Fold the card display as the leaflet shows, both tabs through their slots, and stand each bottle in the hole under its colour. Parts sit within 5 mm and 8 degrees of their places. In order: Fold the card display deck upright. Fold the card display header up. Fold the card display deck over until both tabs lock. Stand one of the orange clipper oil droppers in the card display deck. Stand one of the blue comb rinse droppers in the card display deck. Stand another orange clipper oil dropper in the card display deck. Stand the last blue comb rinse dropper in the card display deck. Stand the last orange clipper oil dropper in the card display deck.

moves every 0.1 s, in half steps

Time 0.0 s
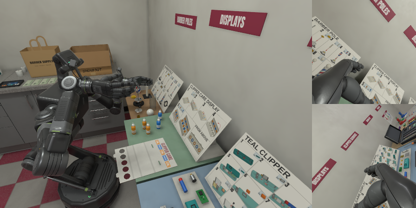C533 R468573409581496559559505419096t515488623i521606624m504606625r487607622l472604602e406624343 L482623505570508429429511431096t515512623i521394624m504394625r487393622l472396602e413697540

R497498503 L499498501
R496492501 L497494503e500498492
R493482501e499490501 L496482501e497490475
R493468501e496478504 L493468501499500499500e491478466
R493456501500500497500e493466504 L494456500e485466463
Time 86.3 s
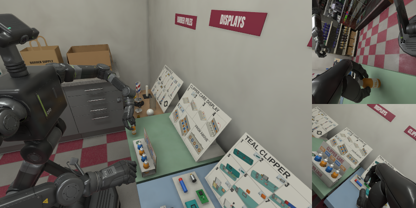C533 R477642339539588526574453549009t518530607i518564607m506544574r490540566l479539560e381588270 L464670445541589481540500592021t515471624i524435625m506434625r490460563l479461557e403608527

L501478499m500507498r500500497l501499497
L507464484r500500497e514480497
L512456465
L521458439t501487496i499506498r500500497l500500498
L527464421l500500498
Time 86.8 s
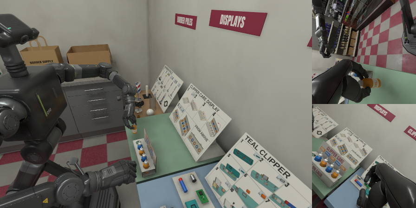C533 R476642339539588526574453549009t518530607i518564607m506544574r490540566l479539560e381588270 L466662438541589481540500592021t515471624i524436625m507434625r490460560l479460554e409605524

L533468412t501486496l500500498
L532472413m499507497r500499498l500499498e563490438
L527478423t501485496i499507498m499508497e555490441
L522486435t502483495i499508498m499509497e541492453
L512502462r499498499l500499500
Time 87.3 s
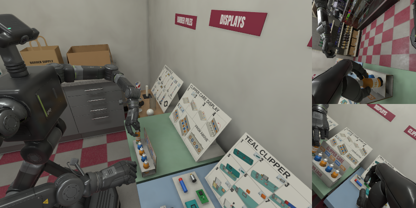C533 R477642339539588526574453549009t518530607i518564607m506544574r490540566l479539560e381588270 L474656416541589482540500592021t515471624i524436625m506435625r491459557l479459551e423603509

L504512487
L499510499m500508497l500499500
hold
hold
hold
L499504501
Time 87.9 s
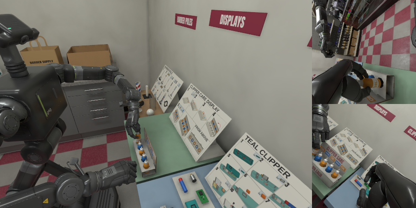C533 R477642339539588526574453549009t518530607i518564607m506544574r490540566l479539560e381588270 L475658414541589482540500592020t515471624i524436625m506435625r490458556l478458551e424604507

L497512503
L497518503
L497524503
L500532503
L500536503500500503500
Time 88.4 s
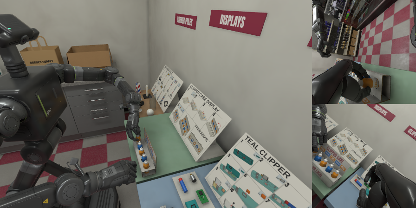C533 R477642339539588526574453549009t518530607i518564607m506544574r490540566l479539560e381588270 L475664415541589481540500591020t515471624i524436625m506435625r490458556l478458551e424608507

L500530503
L499520501500500503500t501488497i499506499m500506498
L499510501t500496499i500502499m500502499
L499502501t500501500i500499500m500499500
Lt500501500m500499500
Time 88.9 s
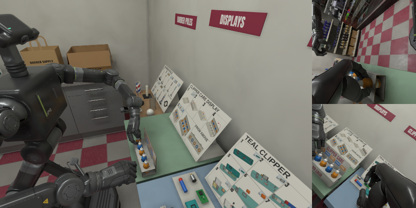C533 R477642339539588526574453549009t518530607i518564607m506544574r490540566l479539560e381588270 L475670415539590482540501592023t515472624i524435625m506434625r490458556l478458551e424611505

Lt500501500i500498500m500498500
Lt500502500i500497500m500498500
Lt500504500i500494500m500496500r500501501l500501501
Lt500504500r500503503l500500503
Lr500501506l500501504
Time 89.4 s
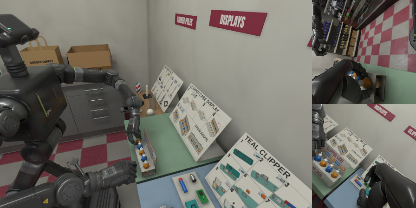C533 R477642339539588526574453549009t518530607i518564607m506544574r490540566l479539560e381588270 L475670415539590482540501592030t515476624i524431625m506430625r490458557l478458552e424611505

Lr500501505l501502506
L499496501
L499488501r500500502l500500502
L499474501r500500502l500500502
L499450501r500500502
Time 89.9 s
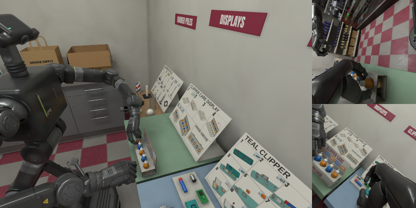C533 R477642339539588526574453549009t518530607i518564607m506544574r490540566l479539560e381588270 L475667415539590482540501591033t515477624i524429625m506429626r490460563l478460558e424609506

L499432501r500500502e506462508
L493422507r500500502l501501501e502454516
L482422513e496456521
L462428524e481462537
L444440535e467466551
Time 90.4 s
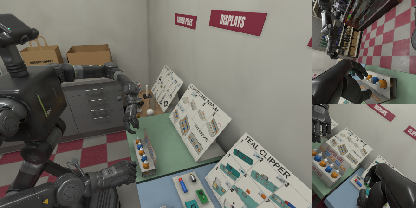C533 R477642339539588526574453549009t518530607i518564607m506544574r490540566l479539560e381589270 L471648417539590482540501592034t515477624i524429625m506429626r490460566l479461560e423599511

L438448540
L442458536
L458468526
L473480516
L487492507
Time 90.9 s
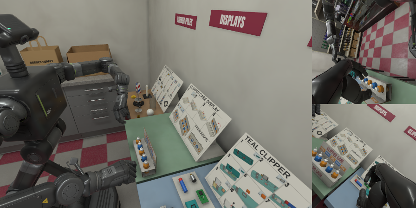C533 R476642339539588526574453549009t518530607i518564607m506544574r490540566l479539560e381588270 L459639425540590482540501592034t515477624i524429625m506429626r490460566l479461560e414594522

L497496503
hold
hold
hold
hold
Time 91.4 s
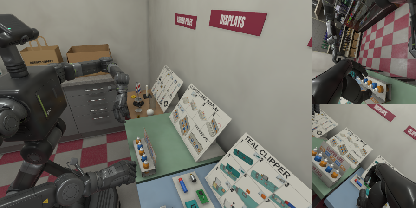C533 R477642339539588526574453549009t518530607i518564607m506544574r490540566l479539560e381588270 L458638425539590482540501592034t515477624i524429625m506429626r490460566l479461560e414594522

hold
hold
hold
hold
hold
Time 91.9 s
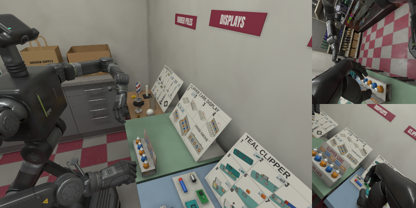C533 R477642339539588526574453549009t518530607i518564607m506544574r490540566l479539560e381588270 L458638425539590482540501592034t515477624i524429625m506429626r490460566l479461560e414594522

done
